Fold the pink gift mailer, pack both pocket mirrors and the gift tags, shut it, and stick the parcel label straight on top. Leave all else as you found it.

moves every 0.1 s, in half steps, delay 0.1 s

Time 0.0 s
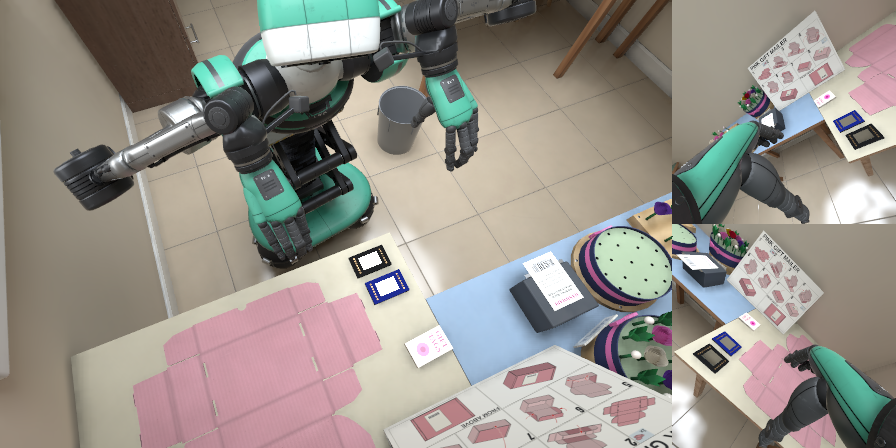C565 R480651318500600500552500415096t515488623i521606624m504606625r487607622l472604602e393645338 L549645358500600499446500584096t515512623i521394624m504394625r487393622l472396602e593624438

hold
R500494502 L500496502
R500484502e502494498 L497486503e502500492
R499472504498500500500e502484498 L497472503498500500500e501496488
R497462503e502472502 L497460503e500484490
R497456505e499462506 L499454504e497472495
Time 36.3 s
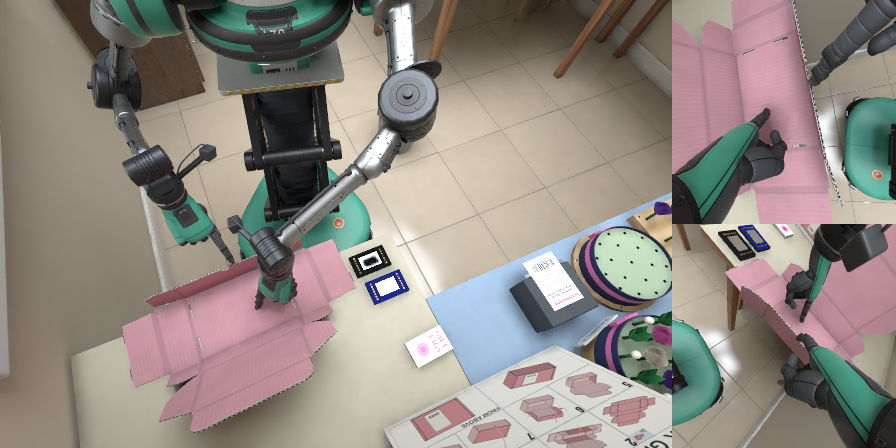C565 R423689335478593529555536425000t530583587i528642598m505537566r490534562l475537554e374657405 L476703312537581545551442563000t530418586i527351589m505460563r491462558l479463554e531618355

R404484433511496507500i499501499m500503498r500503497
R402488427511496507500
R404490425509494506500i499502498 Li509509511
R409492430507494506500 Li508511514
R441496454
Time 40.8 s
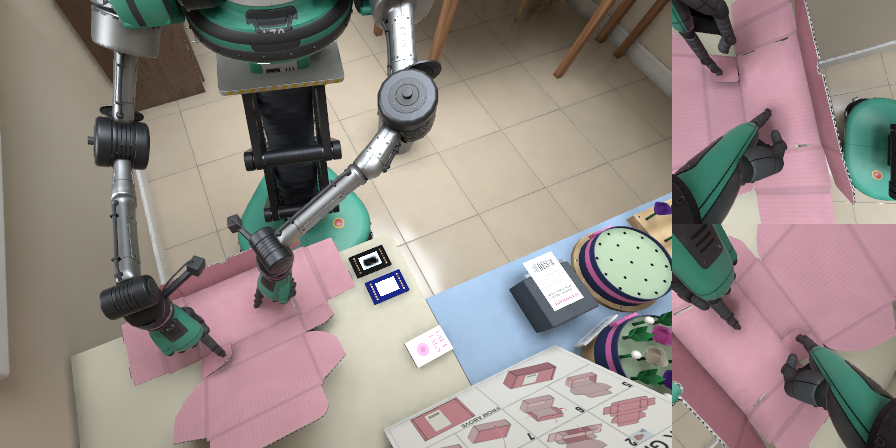C565 R424697285469587537555549432000t530583587i530641599m505541564r490538558l476537555e396649359 L476703312537581545552442562000t530417588i528352591m505460563r491462558l479463554e530618355

Ri501499501 Li505501502
R489492504500504500500i492502499 L509498514508500492500
R465474517500510500500i489504497 L518456522500492500500i504503504
R454458539500506498500i489505495 L536426531493484505500i500507509
R466452570500490500500i494505495 L563428541488476508500i496505507
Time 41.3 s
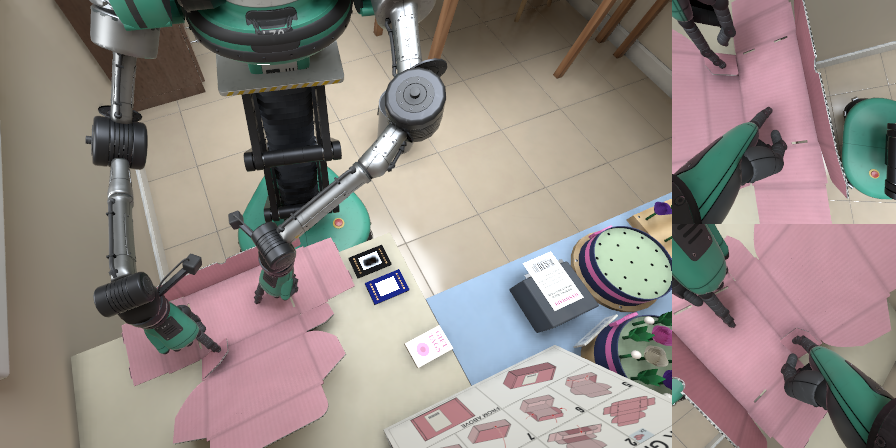C565 R419693288471588538553548430000t530583587i523641600m505541564r490538558l476537555e391650363 L479696315533584544549445567000t530417588i532355594m505460563r491462558l479463554e542614356

R499466586502476502500i501504496 L586452548490474506500i495503504e620458533
R544498578505470503500i505501499 L600474549495474505500i497500500e613468546
R577530558507472504500 L604486548497474503500e606476557
R592552539507476506500 L606490546498474502500e598482565
R576562527505482505500i501500500 L585492540498480502500
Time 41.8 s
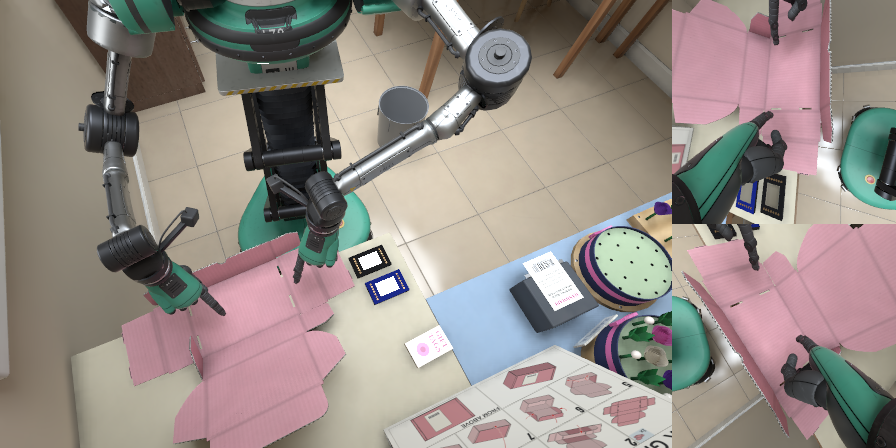C565 R427692304461586533565551443000t530583587i526643597m505541564r490538558l476537555e390655371 L500689327520588543536453580000t530417588i527357597m505460563r491462558l479463554e571606369

R544560514 L544496522
R515552507502496498500 L510498508
R497542505 L498500502502500498500
R490532508
R487528511
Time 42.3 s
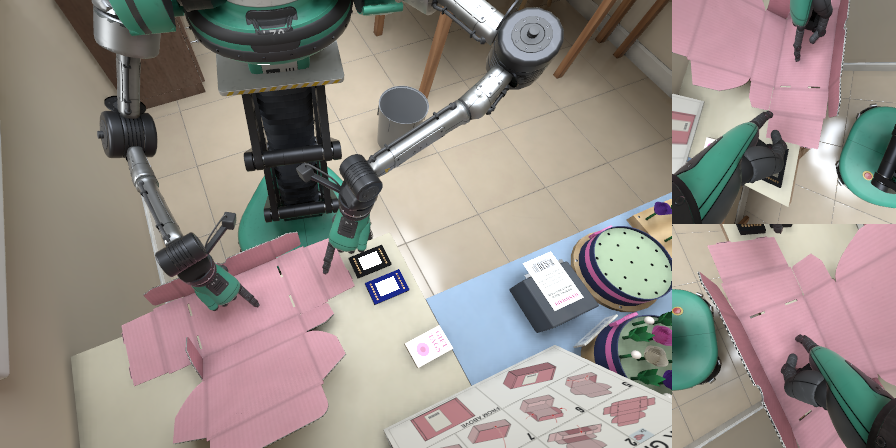C565 R435705307459585532568552449000t530583587i527644596m505541564r490538558l476537555e392657373 L508688331517588544531453583000t530417588i527357597m505460563r491462558l479463554e576605373

R487528511i499497503
R492524508i499494508
Ri500493509
L501500496
R495518505508500512500i501489513
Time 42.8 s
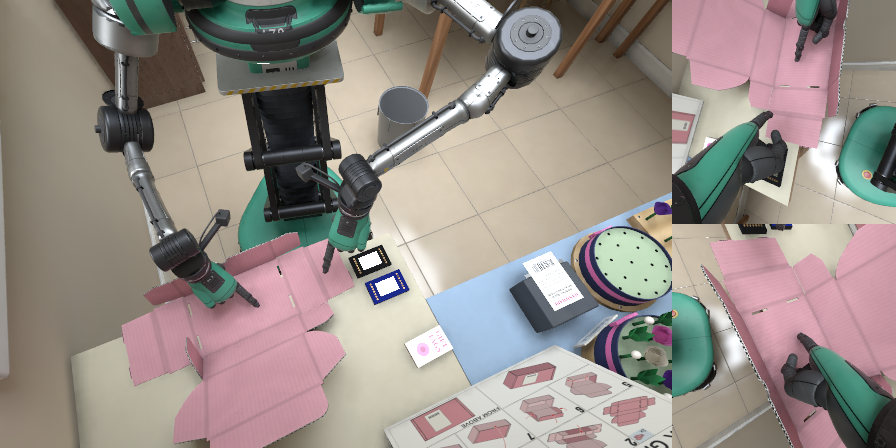C565 R434707308463588529570547447000t530583587i527647593m505541564r490538558l476537555e390658375 L508688331517588544531453583000t530417588i527357597m505460563r491462558l479463554e576605373

Ri501488512
Ri501488512
Ri500490511
Ri500489512
L499502496
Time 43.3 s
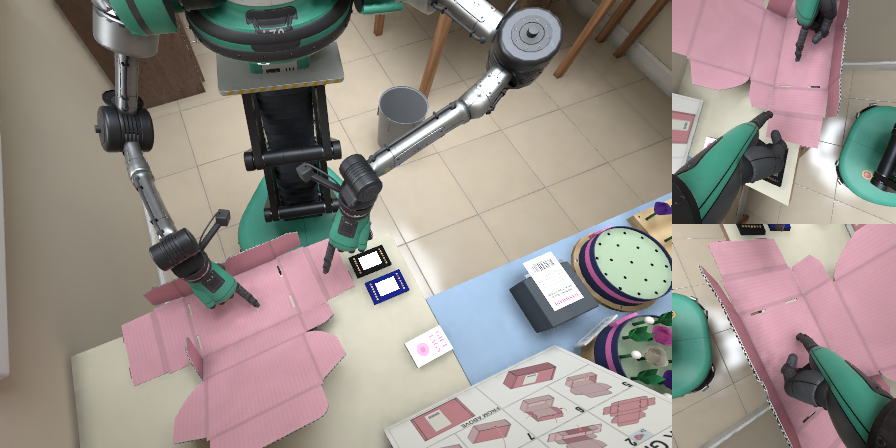C565 R434707308463588529570547446000t530583587i528646594m505541564r490538558l476537555e390658376 L508688331517588544531453583000t530417588i527357597m505460563r491462558l479463554e576605373

Ri499488512
hold
Ri498488512 L501500496
Ri498489511
Ri498490511 L503502495
Ri498491510 L523518472493508505500
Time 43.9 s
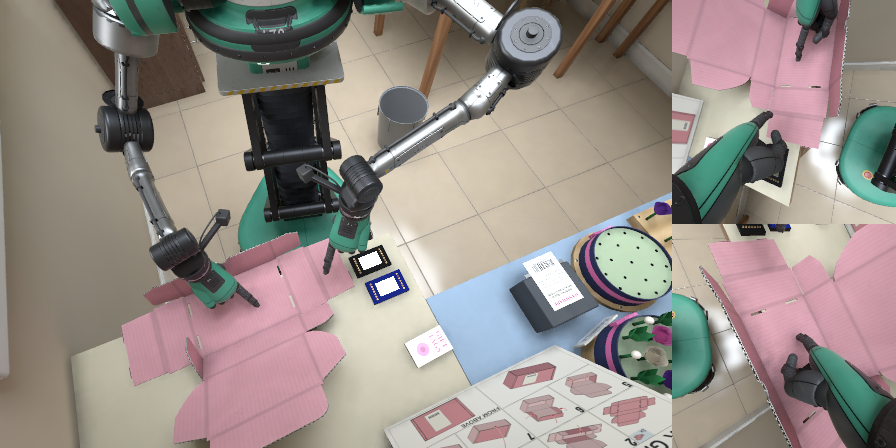C565 R434707308463588528570547446000t530583587i527646594m505541564r490538558l476537555e390658376 L508688330517588544531453583000t530417588i527357597m505460563r491462558l479463554e576605373

Ri499492509 L550538443484518509500
L566550427477522511500
L568552425477522513500
Ri500491510 L551552429479520512500e504520509
L531554435481518510500e489522493
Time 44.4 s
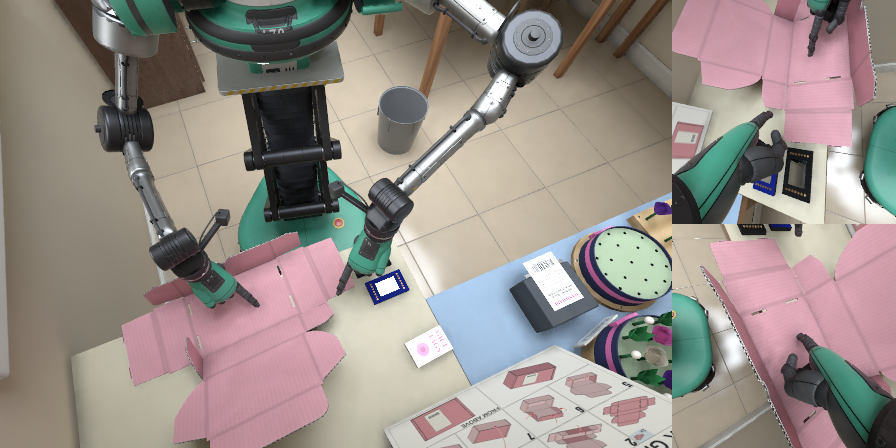C565 R434707308463588529570547447000t530583587i527646593m505541564r490538558l476537555e390658376 L522698316515595527547469583000t530417588i527357597m505460563r491462558l479463554e579610378

Ri501491510 L504552444486514507500
L491546451488510506500
L471532465
L460518477
L457500492502498498500
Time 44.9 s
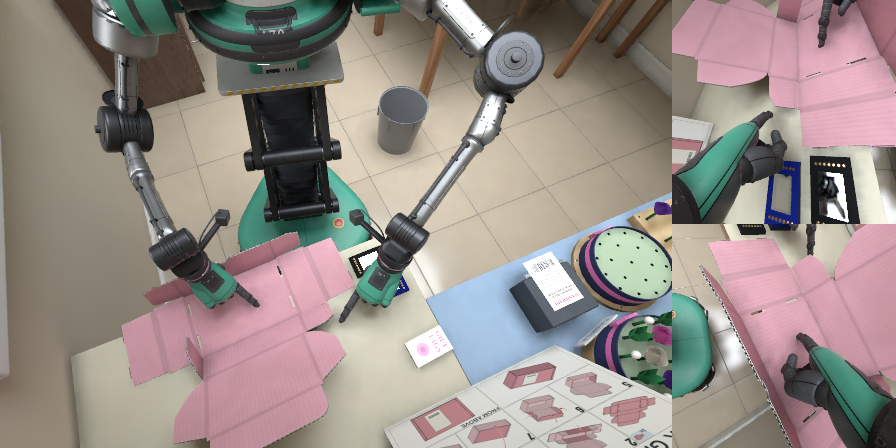C565 R434707308463588529570547446000t530583587i528646593m505541564r490538558l476537555e390658376 L520709304512598517556479580000t530417588i527357597m505460563r491462558l479463554e572617373

Ri499491510 L463486508505494495500
L467478519508490494500
L470476526512488494500
Ri498491510 L468474532516484491500i502500499
L466470533519480490500
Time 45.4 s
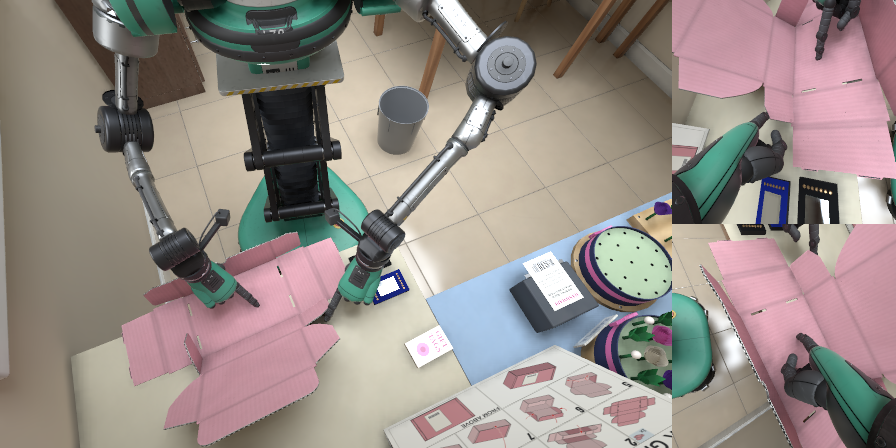C565 R434707308463588529570547446000t530583587i527646593m505541564r490538558l476537555e390658376 L512705308514596525548471583000t530417588i526357597m505460563r491462558l479463554e569614370

L462468531521480490500i503499498e478478479
Ri499491510 L459466528521480490500
L454466524518482492500i503498499
Ri500491510 L449468519516482493500i502500501
L444474510511484496500i500501502
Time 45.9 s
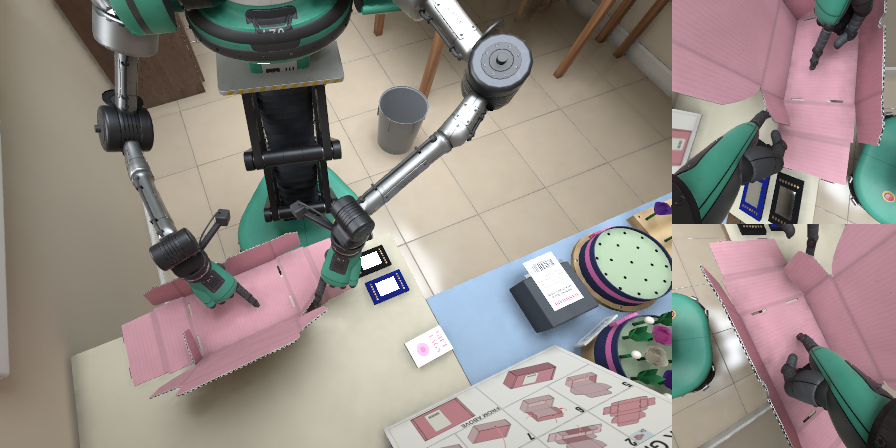C565 R434707308463588529570547447000t530583587i527646593m505541564r490538558l476537555e390657376 L501696316515589542530455584000t530417588i528355595m505460563r491462558l479463554e563610364

L440482503505484497500i499502503
L438488492502482500500i498501501
Ri500491510 L439494480500480500500i499496494
L445502471500482500500i500496494e446504478
L450506468500484500500i503496494e445504479
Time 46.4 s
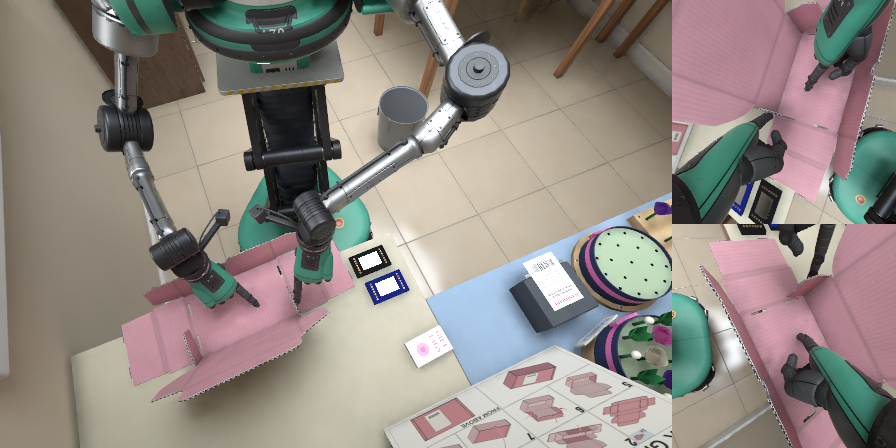C565 R434707308463588529570547446000t530583587i527646593m505541564r490538558l476537555e390657376 L486692315509587548515452586000t530417588i524356597m505460563r491462558l479463554e551611358

L458510466500484500500i505498496
L470512469500486500500i506499499
L501496494500498502500i505501502
L535474526500510502500i502504507
Ri499491511 L554464561500518500500i498505507
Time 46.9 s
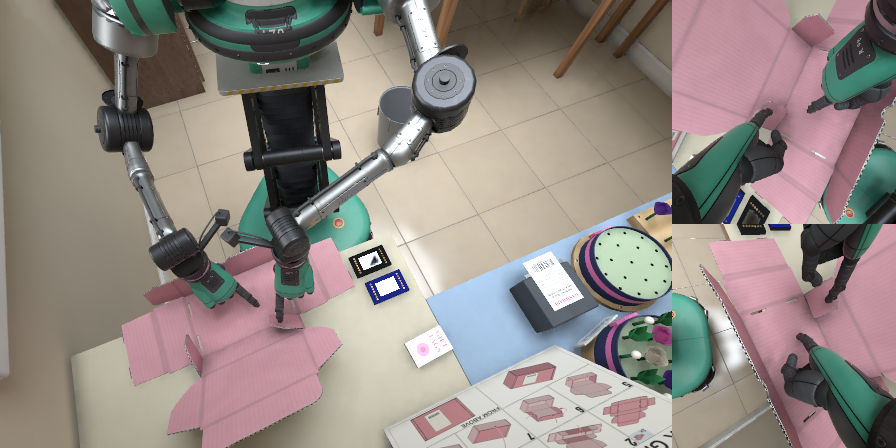C565 R434707308463588529570547447000t530583587i528646593m505541564r490538558l476537555e390658376 L480692311504587548508451587000t530417588i531355595m505460563r491462558l479463554e548611357

L555466584500522500500i494504506e586468529
Ri498489512 L550470597500524500500i496500500e586468538
L547472601502524500500i498498497e577474542
Ri499490511 L534478606502522498500e563482539
Ri499488512 L516488610502518498500e548492533
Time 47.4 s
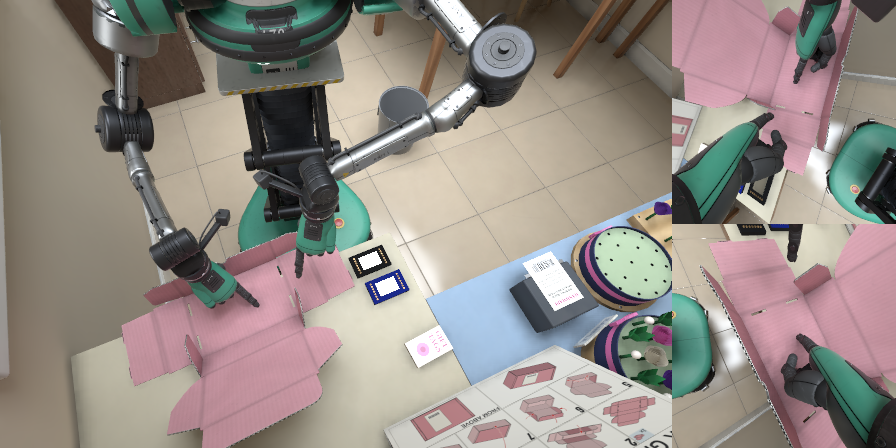C565 R434707308463588529570547447000t530583587i527646594m505541564r490538558l476537555e390658376 L493683336514588545526453584000t530417588i526358598m505460563r491462558l479463554e569604367

L490504608502512498500e519504515
Ri500488512 L464514605504508499500e493514496
L449524601e471526481
Ri501488512 L446524594e462530477
Ri501489512 L466518562
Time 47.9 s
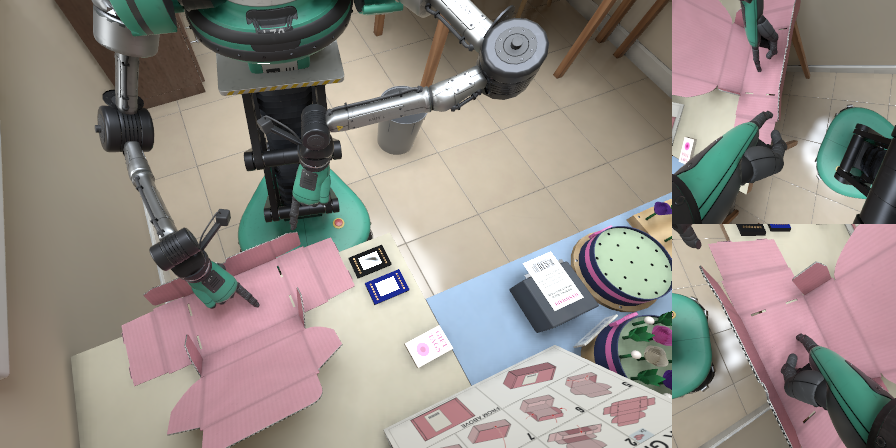C565 R434707308463588528570547446000t530583587i527645594m505541564r490538558l476537555e390658376 L485687363517588545531452582000t530417588i526357597m505460563r491462558l479463554e566608366

R492518506 L486506524
Ri500489512
Ri499488512
L499502496
Ri498488512 L498524489
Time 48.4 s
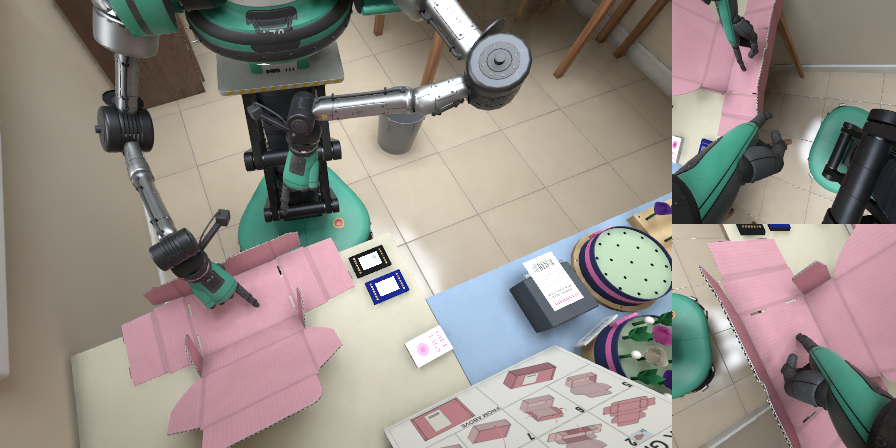C565 R434707308463588529570547446000t530583587i527645594m505541564r490538558l476537555e390658376 L483688367517588545531452582000t530417588i526357597m505460563r491462558l479463554e565610365

Ri498489512 L498550483
Ri498489511 L501560478
L504554472
Ri498488512 L516534465
Ri499490511 L526514457e515490507
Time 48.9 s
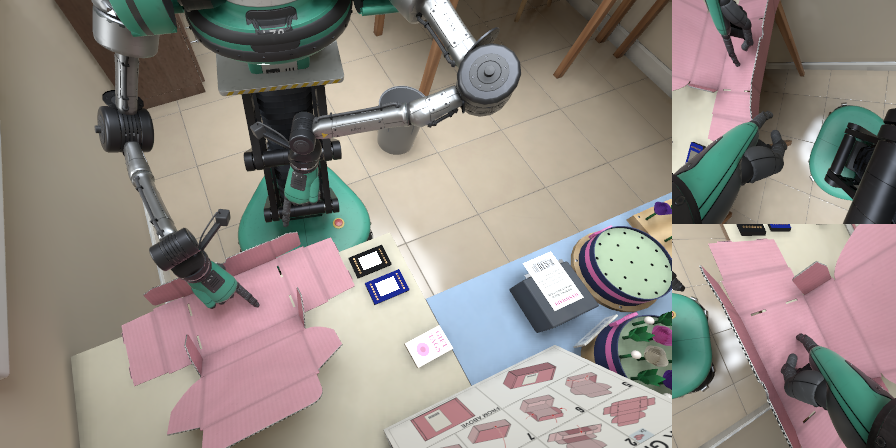C565 R434707308463588528570547447000t530583587i527645594m505541564r490538558l476537555e390658376 L483700362517587546531451582000t530417588i526357597m505460563r491462558l479463554e564615366

Ri499491510 L525498450e515482505
Ri500492509 L520492449e510482502
Ri500491510 L509490449e503486497
Ri500491510 L502488447i501499499
L489486446i501498498
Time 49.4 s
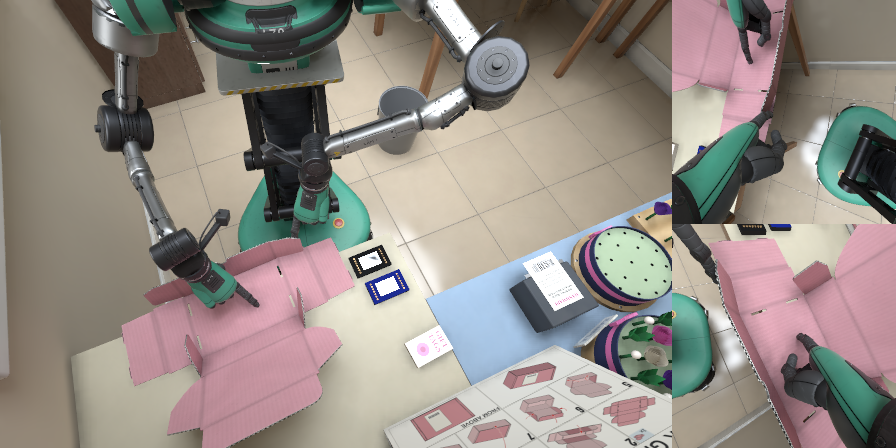C565 R434707308463588529570547447000t530583587i527646593m505541564r490538558l476537555e390658376 L489698349517587546531451582000t530417588i527358598m505460563r491462558l479463554e565611366

L482486445i501497497
L468490450i501496496
L457492455i500497496
L446496467i500496494
L441498479i500496494e450504478
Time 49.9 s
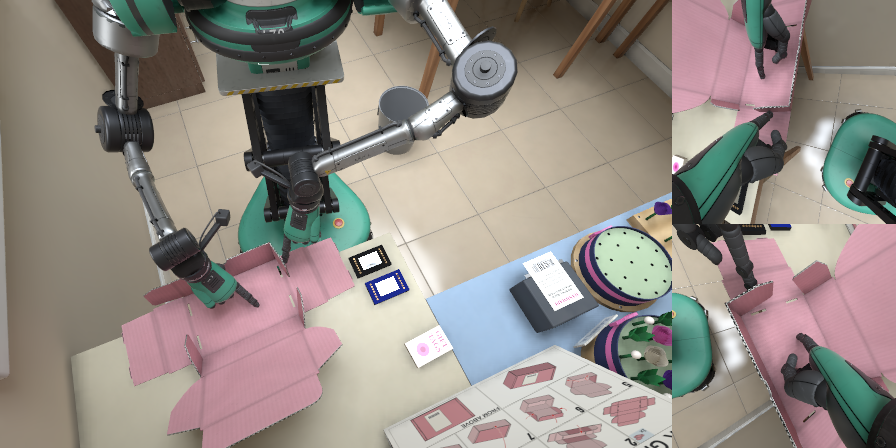C565 R434707308463588529570547447000t530583587i527646593m505541564r490538558l476537555e390658376 L482696338518587546530451582000t530417588i527356597m505460563r491462558l479463554e556612360

L459498491e464500486
L482498496498500502500i501496494
Li502496494
Ri498491510 Li503496494
Li504496494
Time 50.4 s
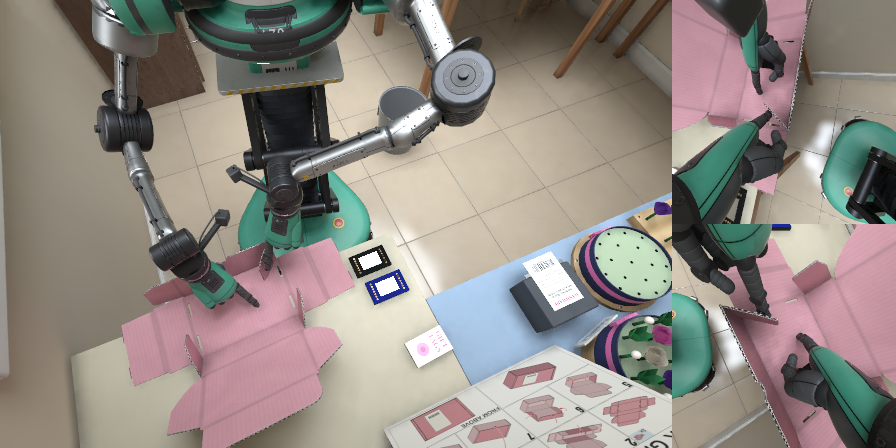C565 R434707308463588529570547447000t530583587i527646593m505541564r490538558l476537555e390657376 L475695336517588545531452582000t530417588i527353593m505460563r491462558l479463554e551612358

Li504496494
Li503496494
Li501498497
Li498500500
Ri499491510 L513496499500506500500i496502503
